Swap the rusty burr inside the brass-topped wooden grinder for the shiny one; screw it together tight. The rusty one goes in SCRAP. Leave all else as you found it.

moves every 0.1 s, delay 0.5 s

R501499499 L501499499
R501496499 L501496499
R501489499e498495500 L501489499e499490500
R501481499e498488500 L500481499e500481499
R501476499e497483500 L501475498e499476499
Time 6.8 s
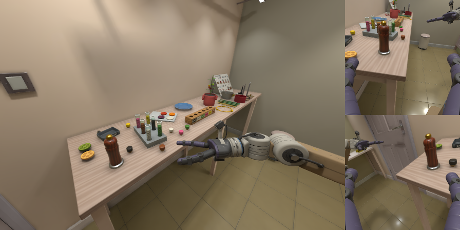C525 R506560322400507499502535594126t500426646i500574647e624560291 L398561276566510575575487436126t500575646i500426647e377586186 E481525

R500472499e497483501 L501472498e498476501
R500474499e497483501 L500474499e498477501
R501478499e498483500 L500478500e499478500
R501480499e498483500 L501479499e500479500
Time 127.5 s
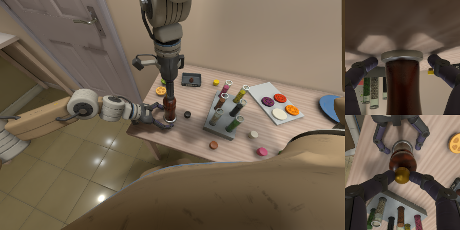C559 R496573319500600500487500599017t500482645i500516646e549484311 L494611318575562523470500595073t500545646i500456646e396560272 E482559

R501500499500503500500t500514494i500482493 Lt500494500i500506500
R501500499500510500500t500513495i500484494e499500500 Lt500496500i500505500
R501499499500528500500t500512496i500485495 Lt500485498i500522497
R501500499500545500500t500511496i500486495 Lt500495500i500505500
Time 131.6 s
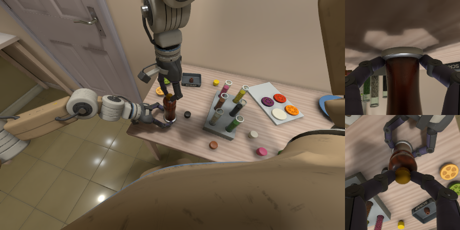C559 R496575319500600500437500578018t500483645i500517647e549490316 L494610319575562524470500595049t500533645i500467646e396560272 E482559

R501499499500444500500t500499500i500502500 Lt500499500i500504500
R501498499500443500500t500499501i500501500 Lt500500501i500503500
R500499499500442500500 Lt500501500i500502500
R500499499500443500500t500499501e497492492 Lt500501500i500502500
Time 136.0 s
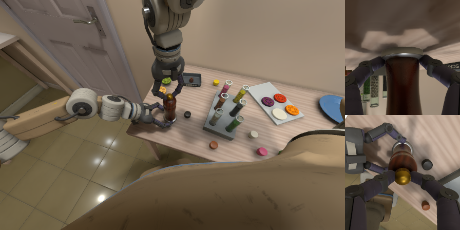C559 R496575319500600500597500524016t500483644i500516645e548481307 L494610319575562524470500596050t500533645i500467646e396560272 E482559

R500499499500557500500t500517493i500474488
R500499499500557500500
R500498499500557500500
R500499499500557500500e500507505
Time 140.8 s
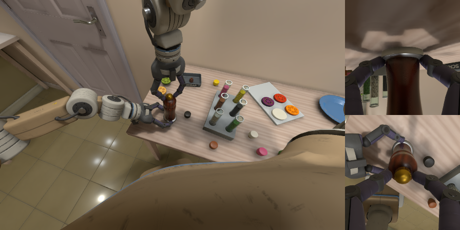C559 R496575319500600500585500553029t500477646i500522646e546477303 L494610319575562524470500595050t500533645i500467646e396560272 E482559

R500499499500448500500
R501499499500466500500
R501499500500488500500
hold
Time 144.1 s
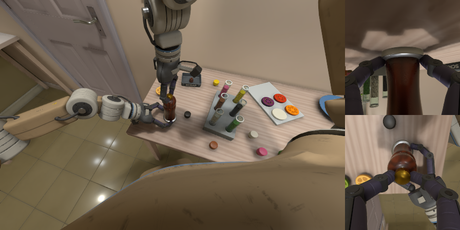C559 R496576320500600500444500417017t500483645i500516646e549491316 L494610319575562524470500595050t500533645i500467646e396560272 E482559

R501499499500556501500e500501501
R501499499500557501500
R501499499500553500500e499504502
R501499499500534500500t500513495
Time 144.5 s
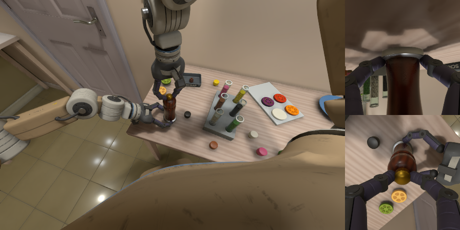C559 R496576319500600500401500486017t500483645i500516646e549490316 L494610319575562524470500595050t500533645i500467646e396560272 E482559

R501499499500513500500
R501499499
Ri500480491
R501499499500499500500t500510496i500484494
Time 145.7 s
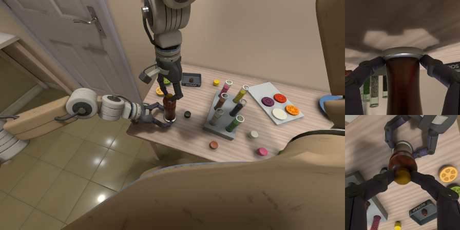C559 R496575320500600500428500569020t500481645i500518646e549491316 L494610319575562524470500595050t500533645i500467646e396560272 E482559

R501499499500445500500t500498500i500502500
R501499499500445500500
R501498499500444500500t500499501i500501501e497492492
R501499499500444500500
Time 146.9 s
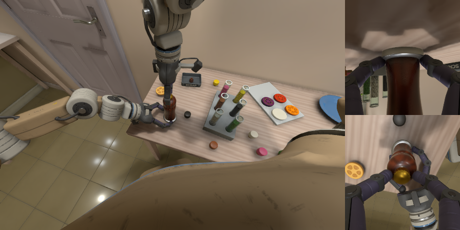C559 R496576320500600500512500401029t500477646i500522647e547480307 L494610319575562524470500595050t500533645i500467646e396560272 E482559

R501499499500444500500
R501499499500444500500e500501502
R501498499500444500500
R501499499500444500500e500501502
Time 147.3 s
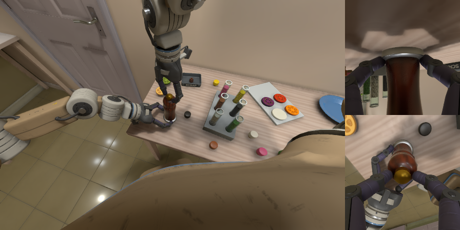C559 R496576320500600500582500442029t500477646i500522647e546477303 L494610319575562524470500595050t500533645i500467646e396560272 E482559

R500499499500444500500e500503503
R500499499500447500500
R501499499500467500500
R501499499500488500500
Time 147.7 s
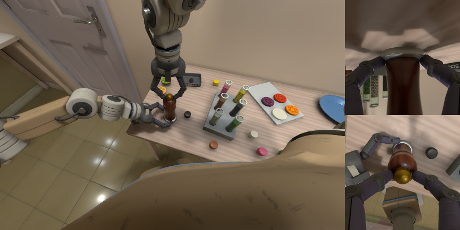C559 R496576319500600500598500521029t500477646i500522647e546477303 L494610319575562524470500595050t500533645i500467646e396560272 E482559

hold
hold
R501498500500505501500t500506500i500494500
R501498501500511501500
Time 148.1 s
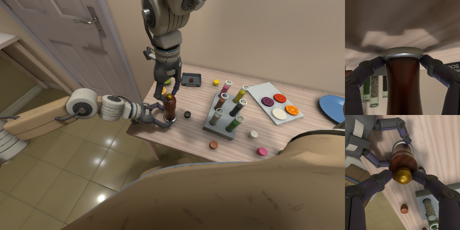C559 R496576319500600500555500583029t500477646i500522647e545477302 L494610319575562524470500595050t500533645i500467646e396560272 E482559

R501499500500528500500t500506500i500494500
R501499499500546500500t500506498i500492497
R501499499500554500500t500517493i500476489
R501499500500554500500t500525487i500464479
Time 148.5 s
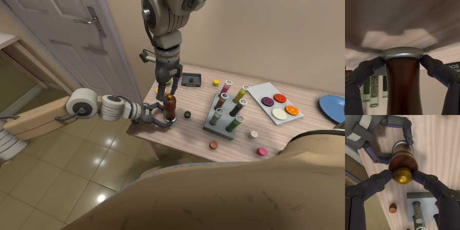C559 R496576319500600500552500585028t500477646i500522647e546477302 L494610319575562524470500595050t500533645i500467646e396560272 E482559

R501499499500555500500t500522489i500467482
R501499499500556500500t500522489i500468483
R501498499500556500500
R501498499500554500500
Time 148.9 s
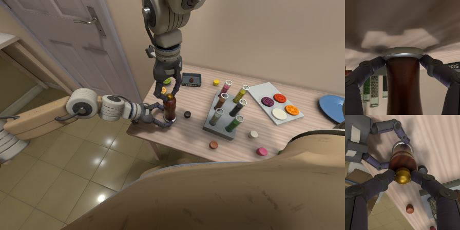C559 R496575320500600500581500559019t500482647i500518647e547479305 L494610319575562524470500595050t500533645i500467646e396560272 E482559

R501499499500555500500
R500499499500555500500e499507506
R500498499500556500500
R500498499500554500500
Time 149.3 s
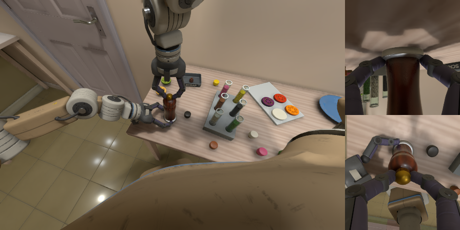C559 R496576320500600500596500472016t500484646i500517646e548483310 L494610319575562524470500595050t500533645i500467646e396560272 E482559

R500499499500545500500
R501499499500536500500
R500498499500532500500
R500498499500531500500e499503502
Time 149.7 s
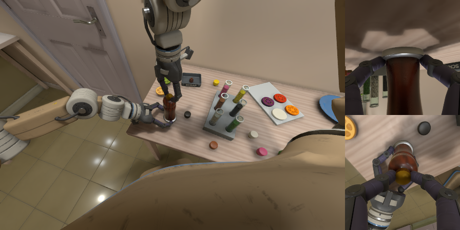C559 R496576320500600500555500417016t500484645i500517646e549486312 L494610319575562524470500595050t500533645i500467646e396560272 E482559

R500499499500531500500
R501499499500532500500
R500498499500531500500
R500498499500531500500e499499499
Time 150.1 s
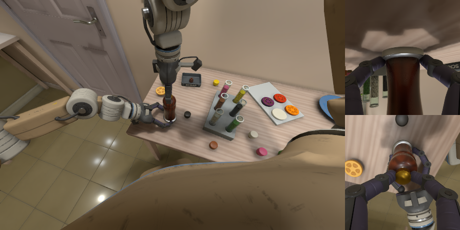C559 R496576320500600500484500401016t500484645i500517646e549489315 L494610319575562524470500595050t500533645i500467646e396560272 E482559

R500498499500532500500e499496497
R501498499500531500500
R501499499500531500500
R500499499500532500500e500499499
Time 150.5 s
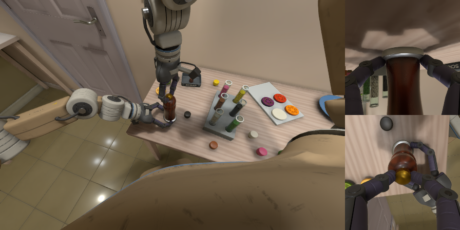C559 R496576320500600500442500419016t500484645i500517646e549491317 L494610319575562524470500595050t500533645i500467646e396560272 E482559

R500498499500532500500
R500498499501531500500e499499499
R500498499500531500500
R501498499500531500500
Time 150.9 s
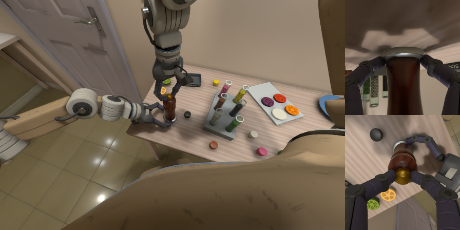C559 R496576320500600500415500448016t500484646i500517646e549490316 L494610319575562524470500595050t500534645i500467646e396560272 E482559

R501498499500531501500e500498499 Lt500499500i500502500
R501498499500531501500
R500498499500532500500
R500498500500532500500e498503501
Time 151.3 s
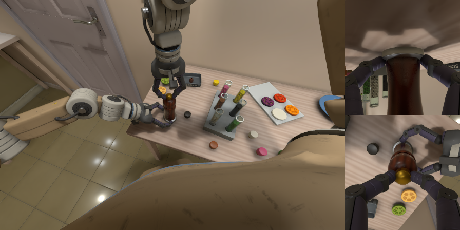C559 R496576320500600500400500498016t500484646i500517646e549491316 L494610319575562524470500595050t500534645i500467646e396560272 E482559

R500498499500531500500
R501498499500529500500
R501498499500518500500
hold
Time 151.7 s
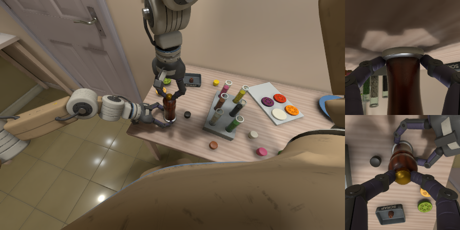C559 R496576320500600500407500537016t500484646i500517646e549491316 L494610319575562524470500595050t500534645i500467646e396560272 E482559

hold
hold
hold
hold
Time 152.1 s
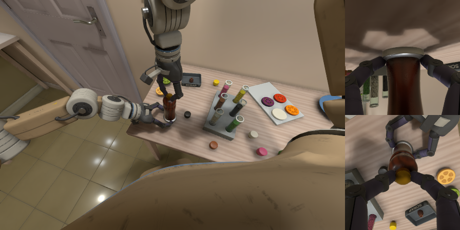C559 R496576320500600500436500577016t500484646i500517646e549492317 L494610319575562524470500595050t500534645i500467646e396560272 E482559

R501497499
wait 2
R501497499500497500500t500517493i500475489
R501497500500490500500t500506498i500491497
R501497500501473500500t500499500i500501500
R501497499501458500500t500497500i500503500e499492494
R500498499500451500500t500496499i500505499
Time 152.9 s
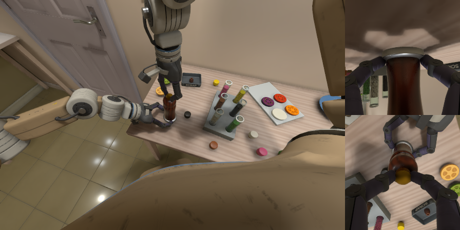C559 R496576320500600500437500578016t500484646i500517646e549492317 L494610319575562524470500595050t500534645i500467646e396560272 E482559

R500499499500448500500
R501499499500449500500i500502500
R501499499500449500500e498492493
R500499499500450500500t500499501
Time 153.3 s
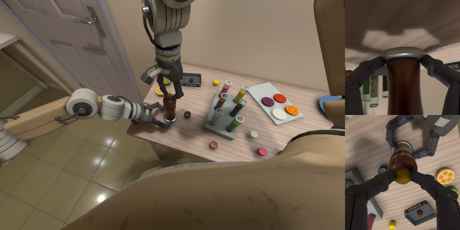C559 R496575320500600500419500558020t500482646i500518647e549490316 L494610319575562524470500595050t500534645i500467646e396560272 E482559

R501499499500450500500i500501500
R501499499500449500500t500499500
R501499499500448500500t500499500e497492492
R501499499500448500500
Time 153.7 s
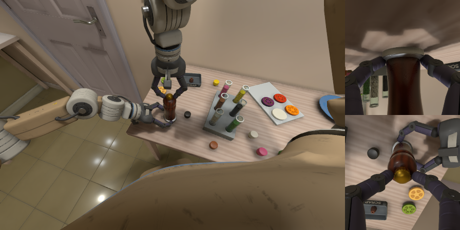C559 R496575320500600500401500486027t500479645i500522646e549487313 L494610319575562524470500595050t500534645i500468646e396560272 E482559

R501498499501449500500
R501498499501448500500
R500499499500448500500
R500499499500448500500e496493492
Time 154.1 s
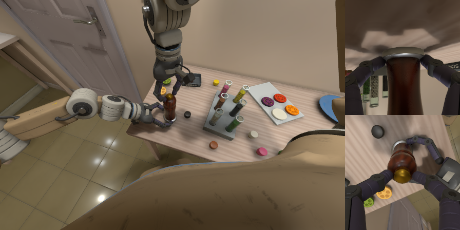C559 R496575320500600500430500429028t500478646i500523646e549485312 L494610319575562524470500595050t500534645i500468646e396560272 E482559

R501499499500449500500
R501499499500449500500
R501499499500453500500
R501499499500469500500
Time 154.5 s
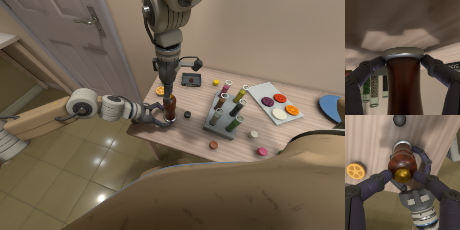C559 R496575320500600500509500400029t500477646i500523646e548481308 L494610319575562524470500595050t500534645i500468646e396560272 E482559

hold
hold
hold
hold
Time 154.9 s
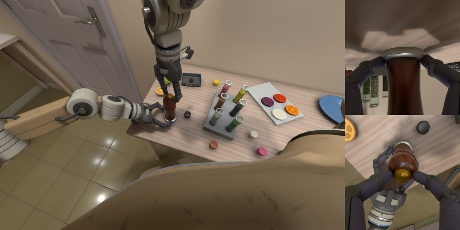C559 R496575320500600500575500434029t500477646i500523646e546479304 L494610319575562524470500595050t500534645i500468646e396560272 E482559

hold
hold
hold
R501500499t500505500i500490500
R501500500
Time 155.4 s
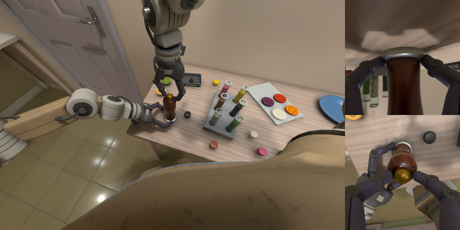C559 R496575320500600500585500448029t500477646i500523646e546478304 L494610319575562524470500595050t500534645i500468646e396560272 E482559

Rt500505500i500495500
R500499499500502501500i500501500
R500499499500505501500t500512495i500482492
R501499499500508500500t500523489i500464481
R501499499501515500500t500531482i500454469
R500498499501522500500e499502501
R500498500500526500500
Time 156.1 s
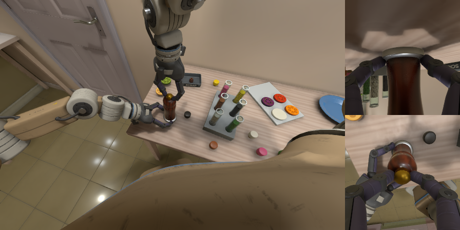C559 R496576320500600500585500447020t500481646i500518647e546479304 L494610319575562524470500595050t500534645i500468646e396560272 E482559

R501498500500527500500i500456471
R501498499500526500500t500529484
R501498499500527500500
R500498499500527500500
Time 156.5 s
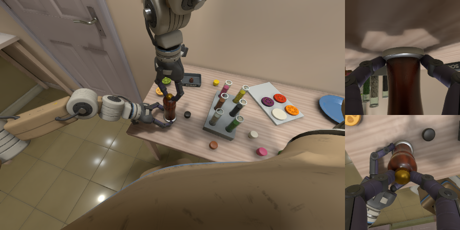C559 R496576320500600500575501433015t500484645i500516646e547479305 L494610319575562524470500595050t500534645i500468646e396560272 E482559

R501498499500526500500e500502503
R501498499500527500500
R500498500500527500500
R500498500500527500500
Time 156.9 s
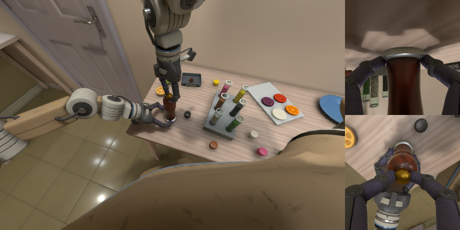C559 R496576320500600500543500410015t500484645i500516646e547481307 L494610319575562524470500595050t500534645i500468646e396560272 E482559

R501498499500526500500
R501498499501526500500
R501498499501526500500 Li500502500
R501498499500527500500e500503502
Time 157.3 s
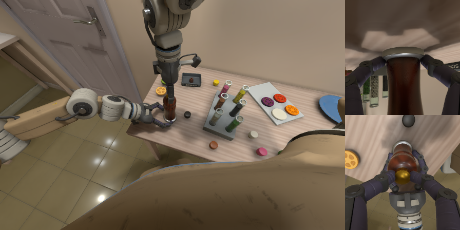C559 R496576320500600500504500400015t500484645i500516646e548482309 L494610319575562524470500595050t500534645i500468646e396560272 E482559

R501498499500527501500
R501498499500527500500
R501498499500526500500
R500498500500527500500
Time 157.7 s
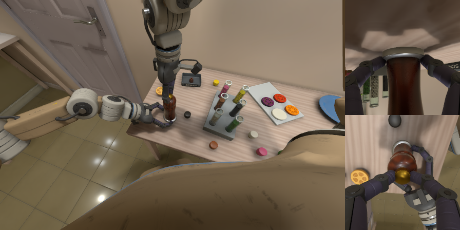C559 R496576320500600500466500406015t500484645i500516646e548484311 L494610319575562524470500595050t500534645i500468646e396560272 E482559

R501498499500527500500
R501498499500526500500
R501498499500527500500e499502501
R501498499500527500500
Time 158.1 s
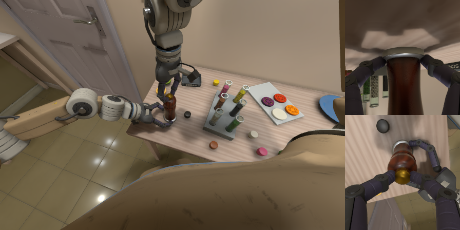C559 R496576320500600500432500426015t500484645i500516646e549485312 L494610319575562524470500595050t500534646i500468646e396560272 E482559

R501498499500525500500
R501498499500520500500
R501498499500513500500
R501498499500510500500
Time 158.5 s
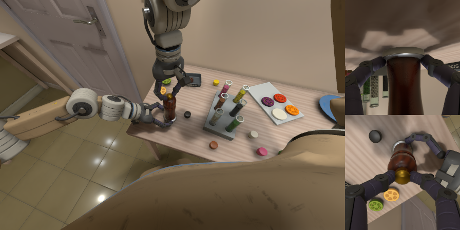C559 R496576320500600500409500458015t500484645i500516646e549487313 L494610319575562524470500596050t500535646i500468646e396560272 E482559

R501498499500509500500
R501499499500498500500 L501499499500500500500
hold
hold
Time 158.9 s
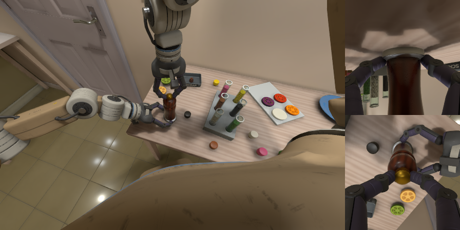C559 R496576320500600500401500489015t500484645i500516646e549488314 L494610319575562524471499596050t500535646i500468646e396560272 E482559

Lt500497500i500504500
hold
Rt500521490i500467482 Li500503500
Rt500506498i500489497 Lt500501500i500498500
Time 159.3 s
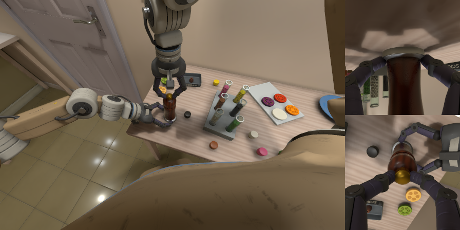C559 R496576320500600500400500494015t500484645i500516646e549489315 L494610319575562523471499596050t500535646i500468646e396560272 E482559

Rt500499500i500501500 Lt500508500i500490500
Rt500497500i500503500 Lt500512500i500485500
Rt500495500i500506500 Lt500512500
Rt500486500i500514500 Li500492500
Rt500489501 L500498499t500502500i500497500
Rt500493500i500508500
Ri500502500
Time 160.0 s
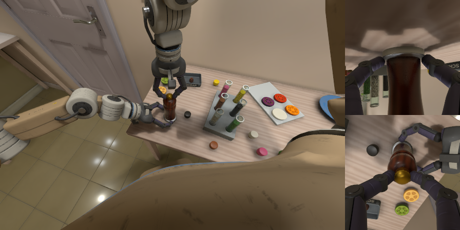C559 R496576320500600500400500492019t500482646i500518647e549488314 L494610319575562523471499596059t500539646i500464646e396560272 E482559

hold
R500497499 L500498499
R501489499 L495494497
R503480497 L490490496
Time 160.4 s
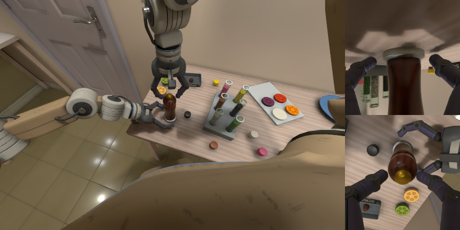C559 R496576320500600500400500492045t500469646i500531647e549488314 L494610319575562523471500596077t500547646i500454646e396560272 E482559

R511473489 L484485494
R520470480 L479481492
R529471473 L476476491
R530478472e530487491 L476473491
R525485477e524490492 L477471492
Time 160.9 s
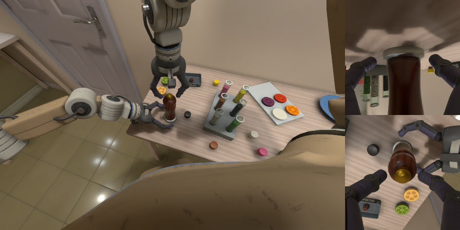C559 R497573320500600500400500492045t500469646i500531647e550486313 L493609318575562524470500596077t500547646i500454646e394559270 E482559

R516491485 L480472493
R508495493 L485478495
L491486496
L497492498
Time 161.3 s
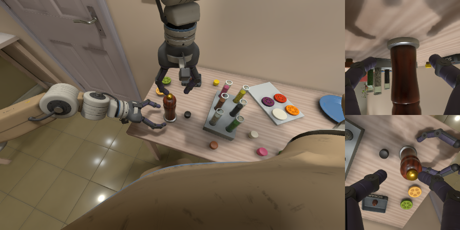C559 R506561312499600500400499492045t500469646i500530647e563480309 L483600315575562524470499595077t500547646i500453646e385553266 E482559

R501499498
R501499498
hold
hold
